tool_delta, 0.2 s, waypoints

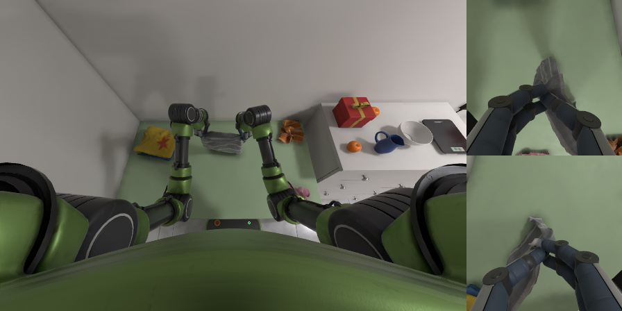R 51 684 442, 0 100 0, 61 0 -79, 0, tips 0 -7 145, 12 5 147, -12 4 146. L -147 665 442, 0 100 1, 51 0 86, 0, tips 0 3 146, 12 -5 147, -12 -1 146. Base. Head 0 64. Camera 1683, 0 90 43, 100 0 0

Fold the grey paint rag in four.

R509509479500500504500t500520490i500483492m500486493 L489504480500500502500t500481489i500515493m500513493 B500500500
